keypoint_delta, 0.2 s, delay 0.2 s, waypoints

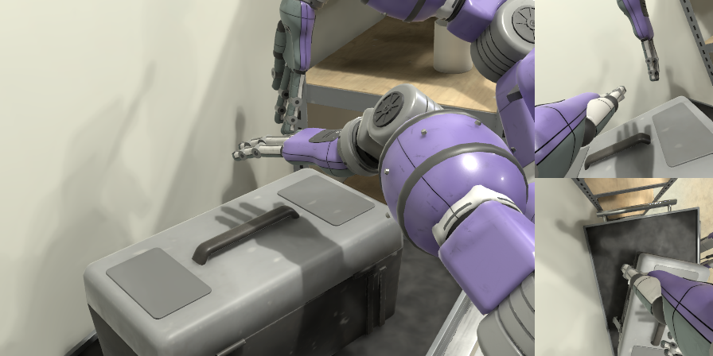R -61 356 963, -88 41 -25, 41 91 4, 28, tips 55 104 75, 26 141 100, 5 153 102, -17 145 98. L 25 457 780, -21 95 25, 72 32 -61, 28, tips 55 -104 74, 26 -141 100, 5 -154 102, -18 -145 98. Camera 695, -3 48 88, 100 6 0

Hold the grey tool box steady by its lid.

R487527499514534633510521581t501500500i500503496m500500500r500500500 L534552527492500509504490528t500500500i500497496m500501501r500500500
